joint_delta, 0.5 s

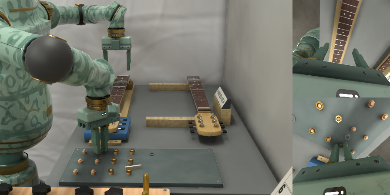R joints 94 47 -113 130 -133 86 -74, 343 -184 19, 0 0 -100, -72 -70 0, 16. L joints 80 76 -71 134 128 -117 6, 343 313 141, 0 0 -100, 100 0 0, 75. Torso joints 339. Base. Camera 502 -1183 469, -3 96 -29, 100 3 -1

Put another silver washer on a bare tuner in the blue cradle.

R540460541519547549520484 L499500500498499501497500
